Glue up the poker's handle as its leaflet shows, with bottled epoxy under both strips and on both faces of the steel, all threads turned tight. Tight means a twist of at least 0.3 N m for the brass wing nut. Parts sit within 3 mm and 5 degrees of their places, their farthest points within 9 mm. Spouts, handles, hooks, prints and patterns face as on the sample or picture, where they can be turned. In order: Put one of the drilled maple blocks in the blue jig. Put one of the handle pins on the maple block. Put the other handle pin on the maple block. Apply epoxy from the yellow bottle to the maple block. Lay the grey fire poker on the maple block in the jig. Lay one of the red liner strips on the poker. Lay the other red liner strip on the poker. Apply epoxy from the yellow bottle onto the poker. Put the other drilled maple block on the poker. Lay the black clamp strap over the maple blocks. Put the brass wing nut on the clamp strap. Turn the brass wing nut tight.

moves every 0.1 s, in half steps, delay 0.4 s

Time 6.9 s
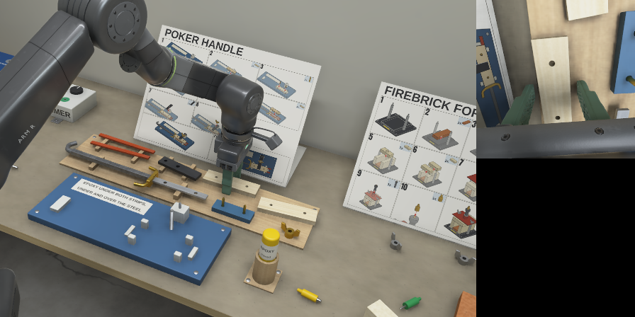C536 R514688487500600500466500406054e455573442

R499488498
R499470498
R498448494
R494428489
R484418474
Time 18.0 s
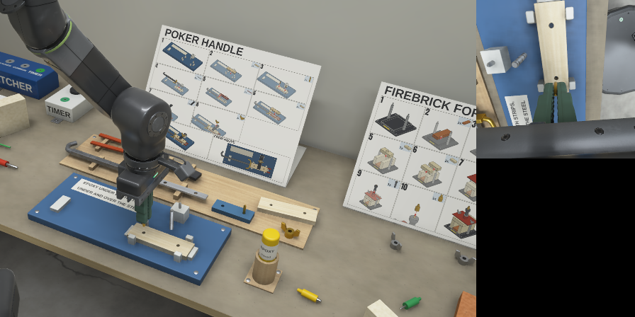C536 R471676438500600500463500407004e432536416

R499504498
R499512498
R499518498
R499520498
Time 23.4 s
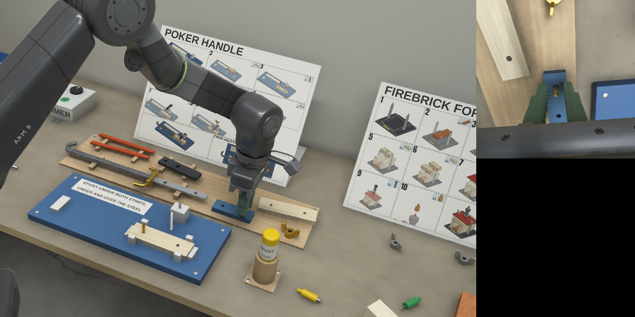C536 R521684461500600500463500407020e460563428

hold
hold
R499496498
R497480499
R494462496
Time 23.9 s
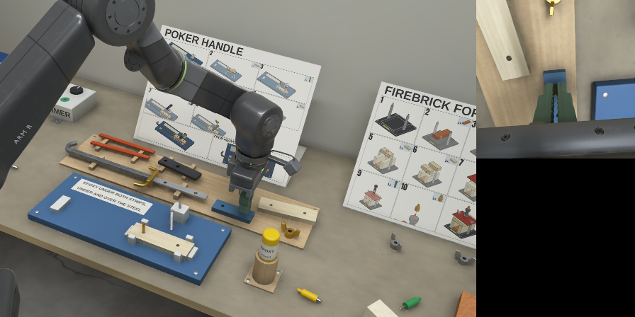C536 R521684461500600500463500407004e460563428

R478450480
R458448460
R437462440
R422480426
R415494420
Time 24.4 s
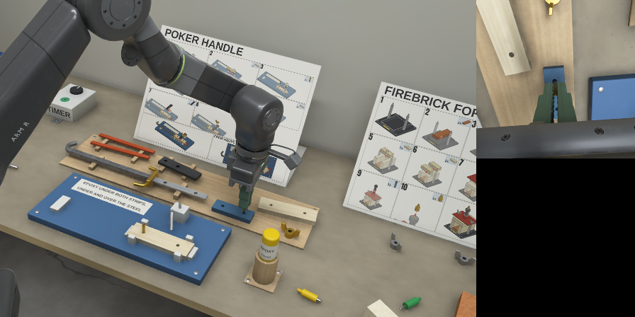C536 R520678459500600500463500407004e457558426

R415498420
R419504425
R429508434
R449516455
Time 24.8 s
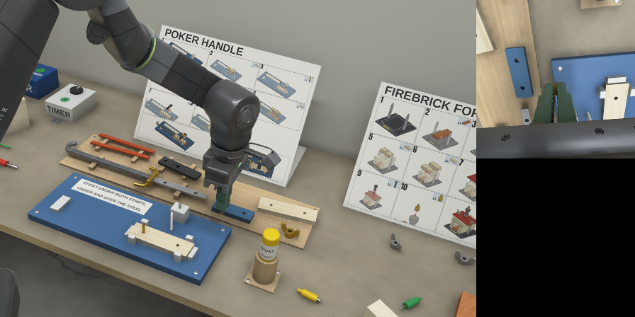C536 R504672445500600500463500407004e448545417

R471520474
R488514490
hold
R497500499
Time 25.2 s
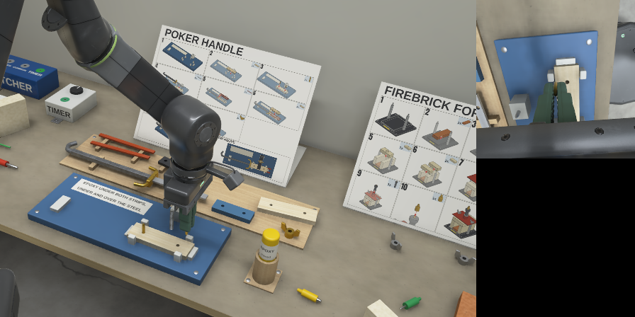C536 R490674432500600500463500407004e442539411

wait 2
R498508501
R498516501
R498520501
R497518499
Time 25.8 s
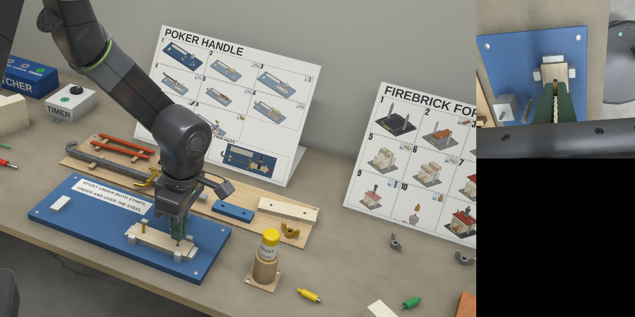C536 R488676431500600500463500407004e442540412

R497520499
R497522499
R497516499
hold
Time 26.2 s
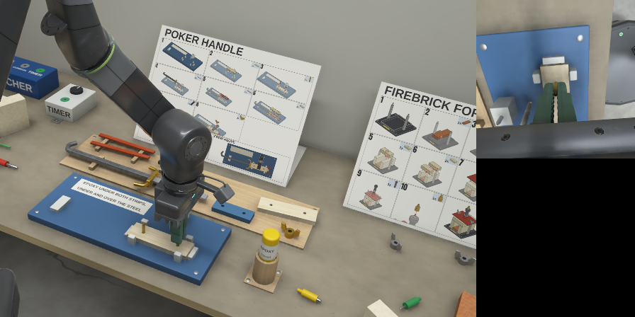C536 R488680431500600500463500407004e444542414

R497508499
R497502499
hold
hold
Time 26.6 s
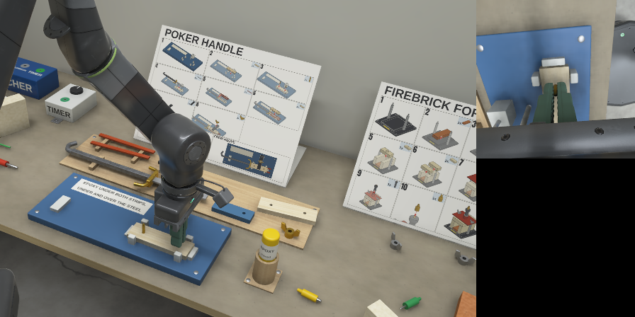C536 R488681431500600500463500407004e445542414

R497500499500500500539
hold
hold
hold
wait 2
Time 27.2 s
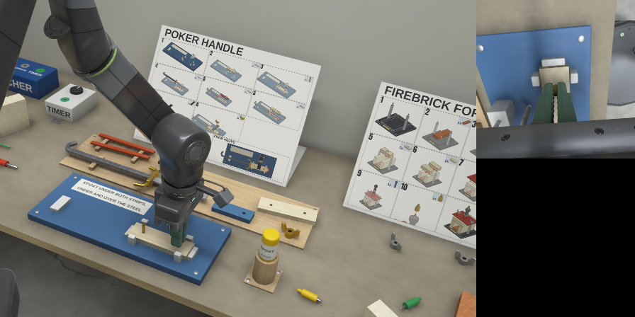C536 R488681431500600500463500407004e445542414

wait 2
R500484500
R500466500
R506446498
R515434494
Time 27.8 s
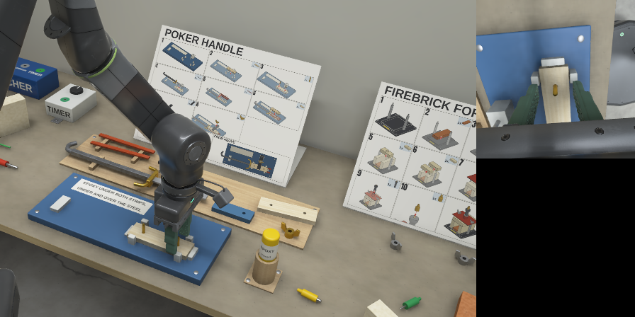C536 R488681431500600500463500407043e445542414

R539432490
R564436483
R584452480
R592468477
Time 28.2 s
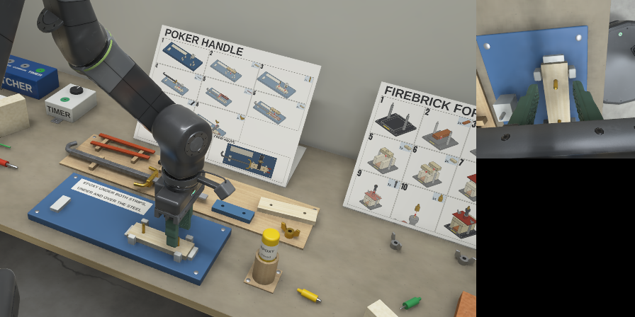C536 R490671430500600500463500407043e440537409

R595478476
R598480477
R590486478
R580492479
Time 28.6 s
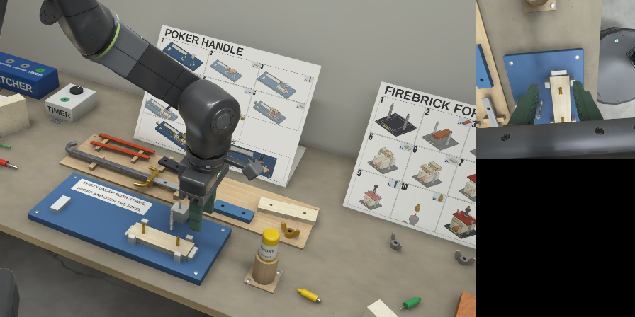C536 R504661427499600500463500407043e444537404

R557498486
R535504491
R516504496
R504502499
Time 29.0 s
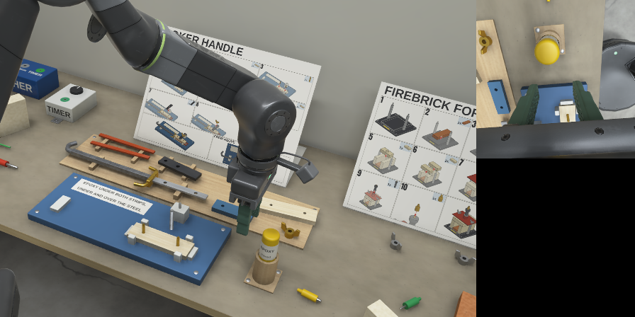C536 R524658422499600500463500407043e455543402

hold
hold
R496512501
R496526501
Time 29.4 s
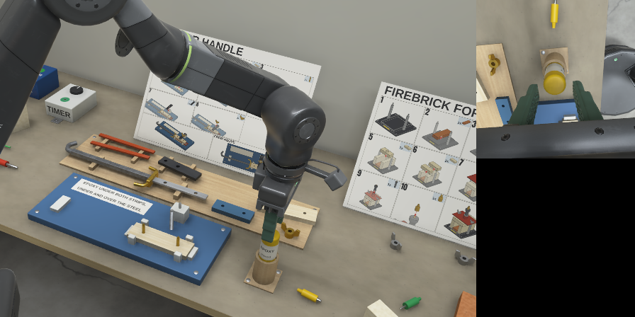C536 R531658420499600500463500407043e458545402

R496538501
R498540501
R497534499
R497526499
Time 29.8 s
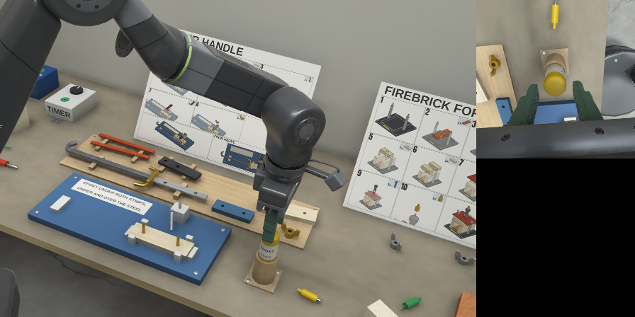C536 R531660420500600500463500407043e459546402

R497514499
R498504501
hold
hold
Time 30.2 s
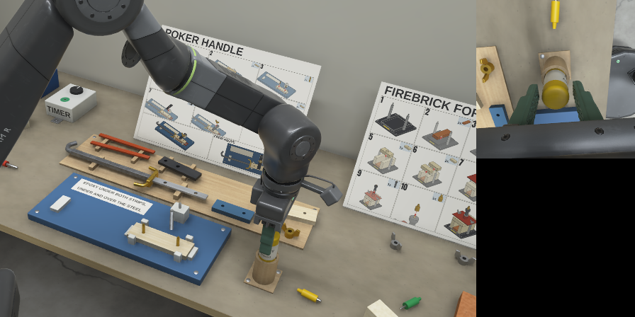C536 R531668420499600500463500407043e462550404

R500498500502502499497
hold
R497498499500500500500
hold
hold
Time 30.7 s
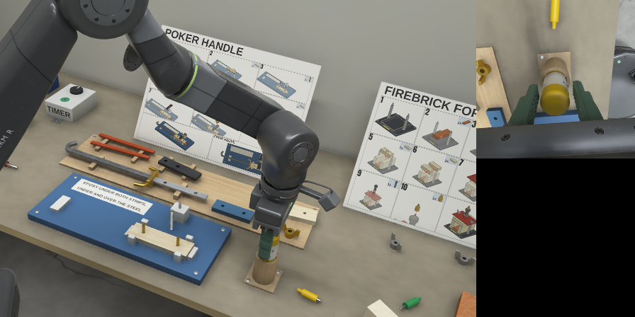C536 R531669420500600500462500407043e462550404

hold
hold
R500500500499500498497
hold
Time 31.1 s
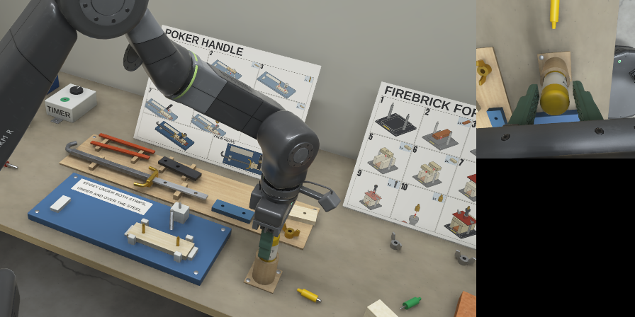C536 R530669420499600500462500407043e462550404

R498498501500500500497
hold
R497498499500500500497
hold
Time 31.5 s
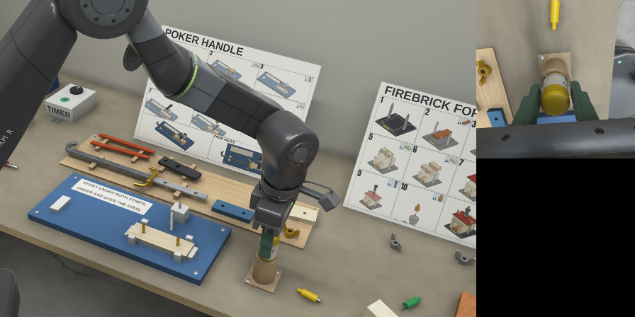C536 R531670420500600500462500407037e462550404

R497500499500500500497
hold
hold
R498490501
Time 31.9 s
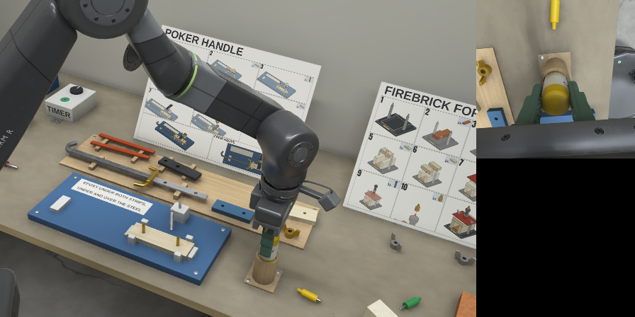C536 R531669420500600500462500407031e462550404

R498474501
R498454501
R497438499
R486438503
R461448510
R432464518
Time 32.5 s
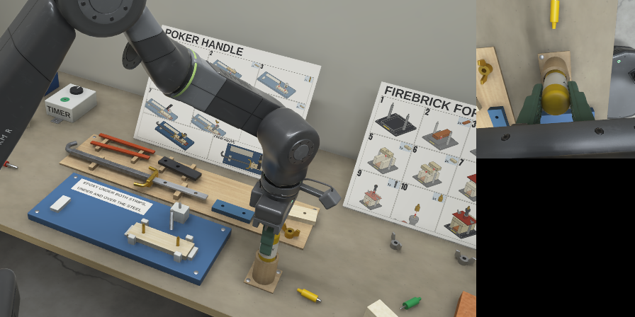C536 R531666420500600500462500407031e460547403

R413482524
R401496528
R398500529
R397502527
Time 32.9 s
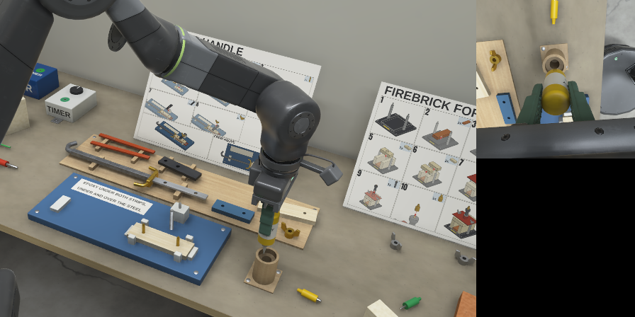C536 R525654422500600500462500407031e451540401

R397502527
R397504527
R399506526
R406516524
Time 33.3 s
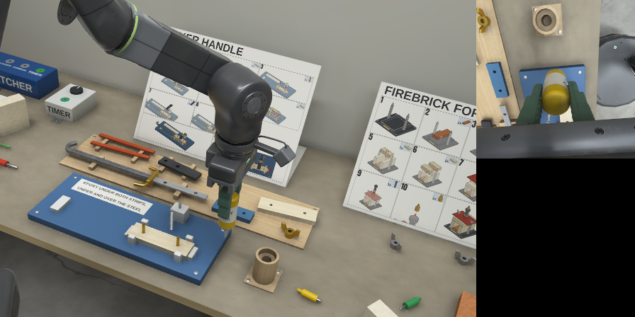C536 R505653428500600500462500407031e438533402

R418528521
R442534515
R469534507
R488526502
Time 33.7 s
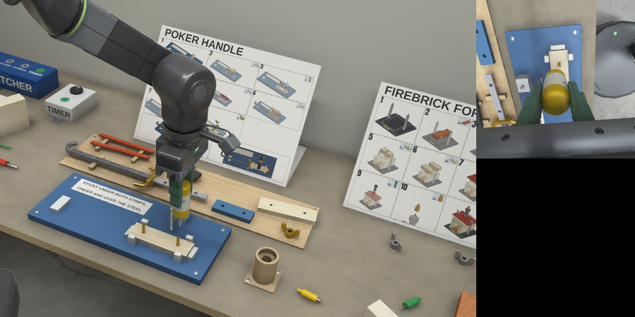C536 R484655434500600500462500407031e427529403

hold
hold
hold
R497506499
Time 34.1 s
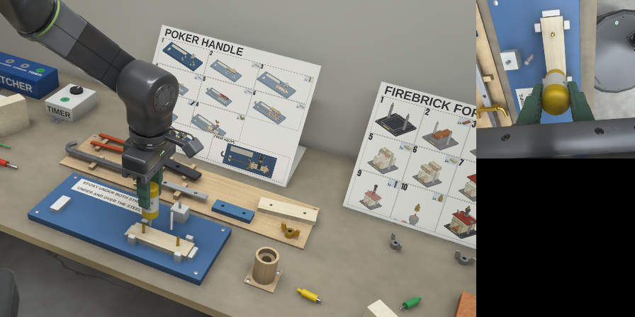C536 R474662437500600500462500407031e426530407

R501512497
R511510494
R520502491
R523498487
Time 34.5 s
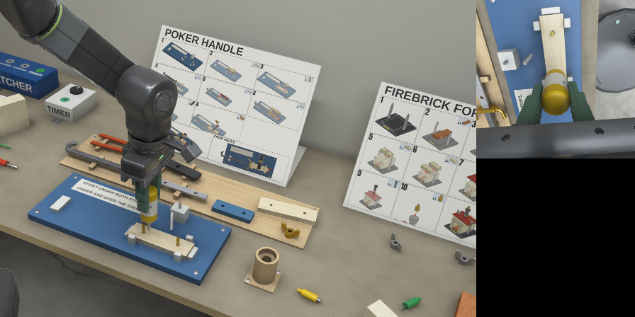C536 R474663437500600500462500407031e427531407

R525498487
R526498488
R526498490
R526498488
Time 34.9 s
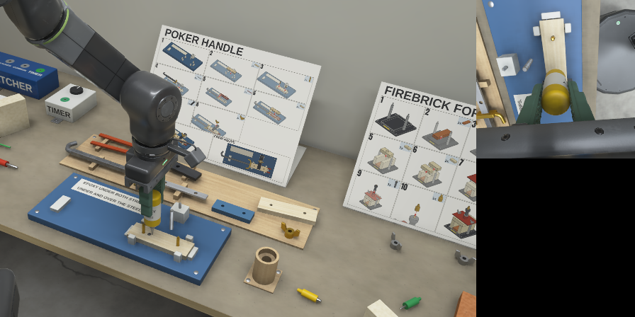C536 R477665436500600500462500407031e429532407

R523498487
R515498482
R507500478
R507498478
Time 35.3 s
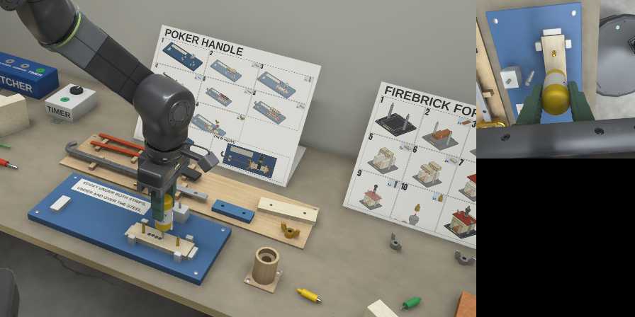C536 R482665433500600500462500407031e433533407

R511498483
R517498487
R519500489
R521498492
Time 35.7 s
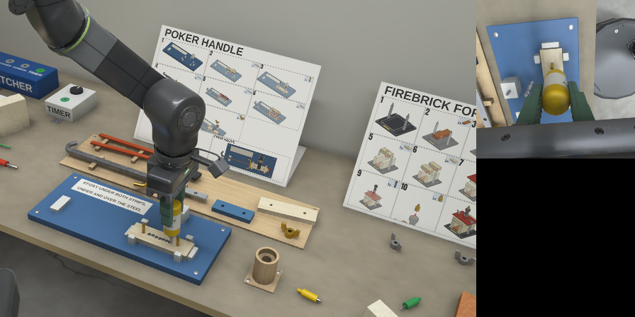C536 R485665430500600500462500407031e434533405

R519498499
R516498509
R510500516
R508500521
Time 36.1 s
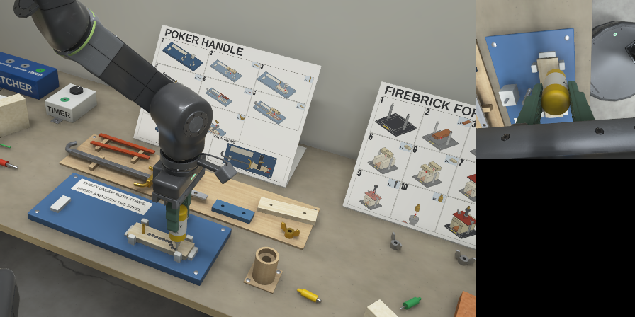C536 R489665427500600500462500407031e437534404

R504498522
R492498520
R483498517
R475498513
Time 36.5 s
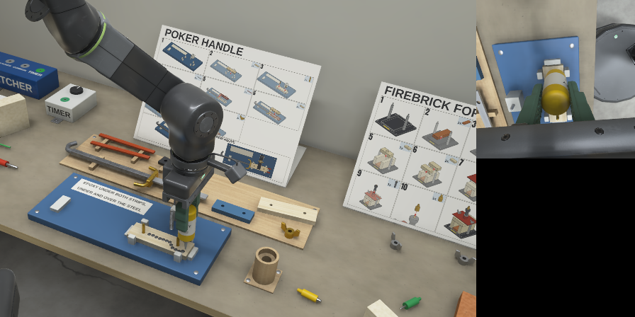C536 R493665429500600500462500407031e439535406

R473498512
R470498511
R471498508
R471498508
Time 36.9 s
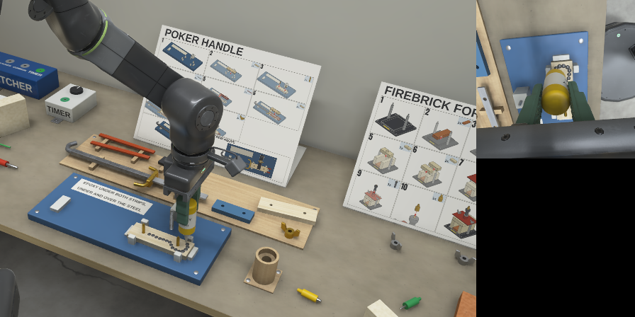C536 R491665433500600500462500407031e437535408

R472500510
R470500511
R470498511
R471498508
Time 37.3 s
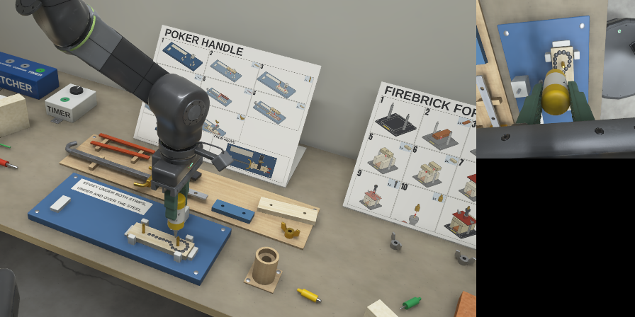C536 R485665436500600500462500407031e433534408

R471498508
R472498510
R470498511
R471500508
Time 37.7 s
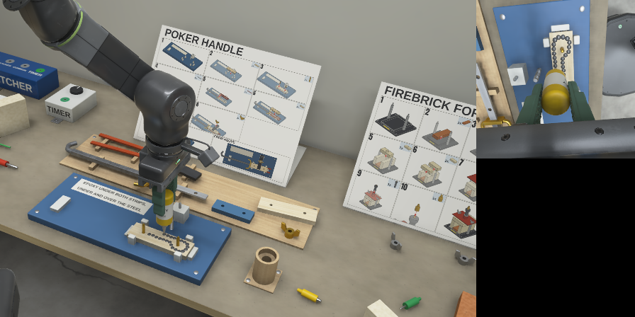C536 R479665438500600500462500407031e430533409

R471498508
R473498508
R476498505
R480498497
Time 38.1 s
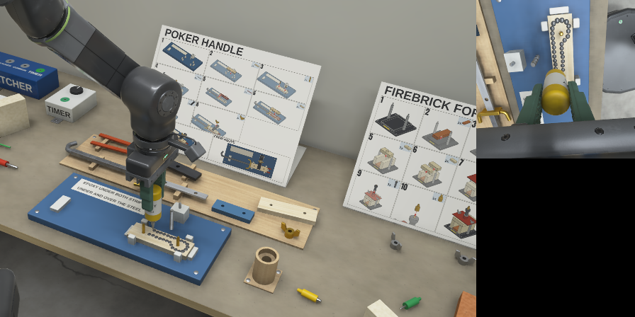C536 R474665441500600500462500407031e427532410

R483498489
R485498482
R488500479
R495500476
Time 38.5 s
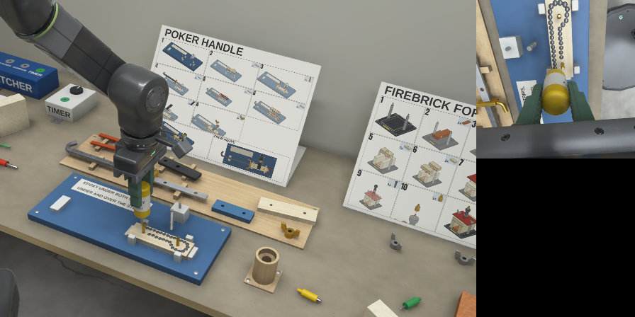C536 R468665442500600500462500407031e424531410

R504498477
R515498482
R522498485
R526498488
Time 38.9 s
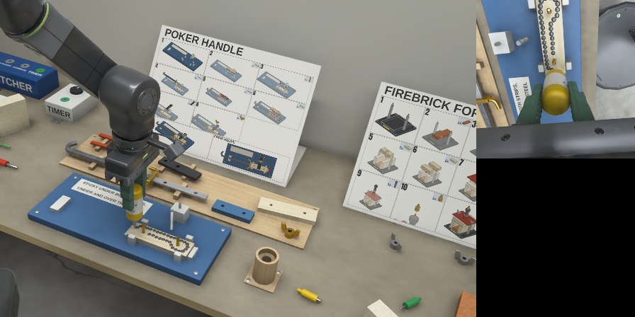C536 R466665438500600500462500407031e423530408

R527498488
R526500488
R526500488
R526498488
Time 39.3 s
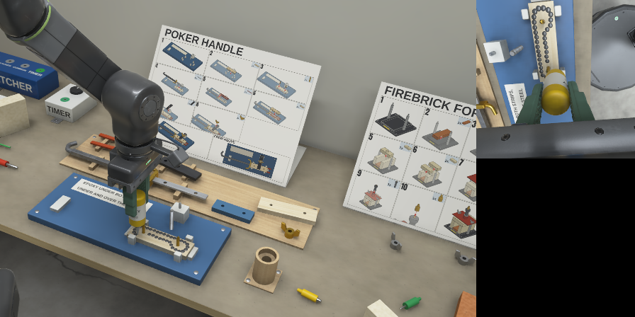C536 R470665435500600500462500407031e426530406

R526498488
R526498488
R526498488
R526498488
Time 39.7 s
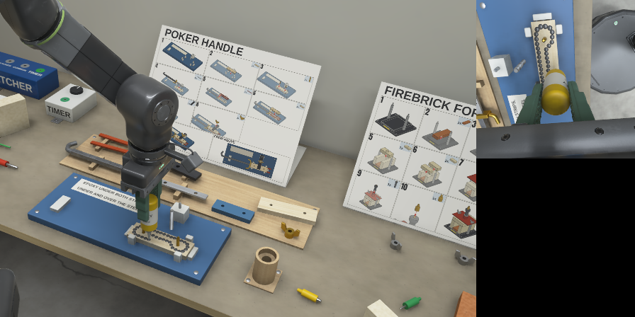C536 R476665433500600500462500407031e429531406

R526496488
R522486490
R518476491
R512468493
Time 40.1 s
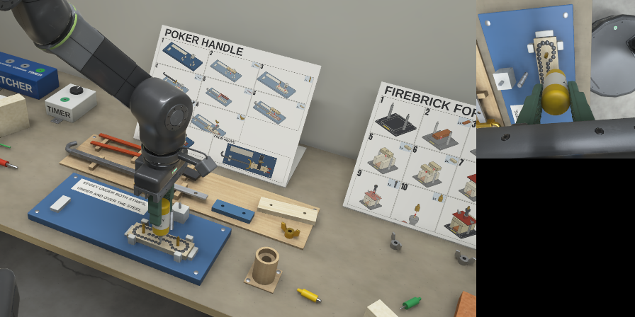C536 R481665430500600500462500407031e432532405

R508466497
R501476497
hold
hold
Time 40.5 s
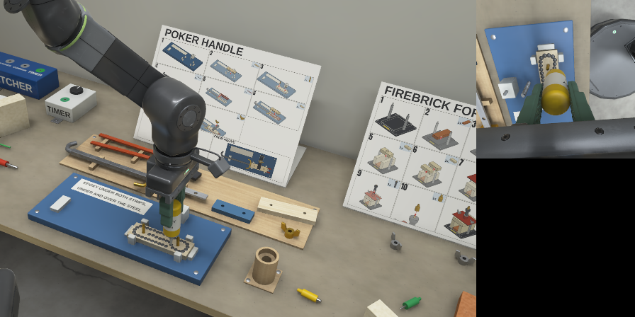C536 R486662428500600500462500407031e432531402

hold
R516492496
R536486493
R564486489
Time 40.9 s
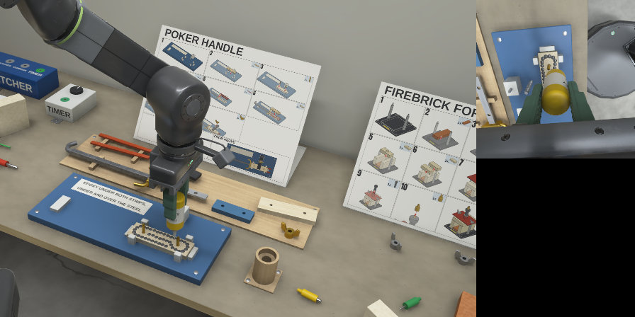C536 R487658428500600500462500407031e431530401

R582490487
R598492483
R605492483
R606492482
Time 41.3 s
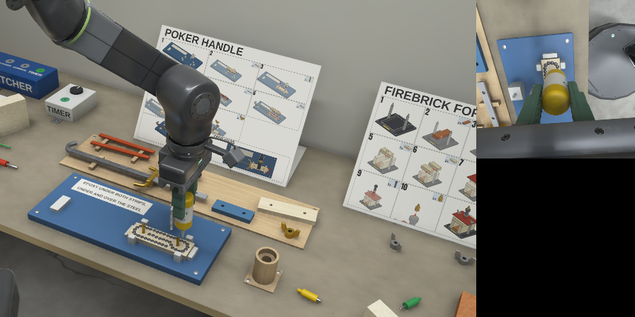C536 R494656427500600500462500407031e434531401

R603496484
R586506485
R564516489
R532528495
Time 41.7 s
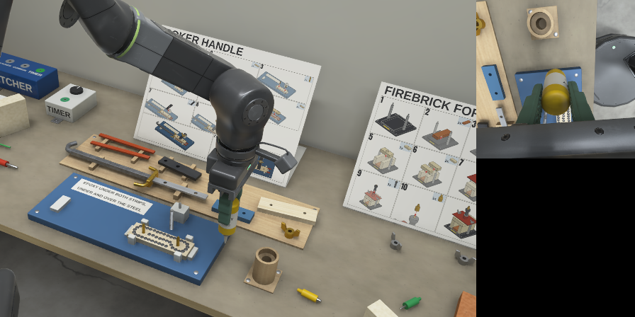C536 R516654423499600500462500407031e447538401

R508538499
R498542501
R497542499
R497538499
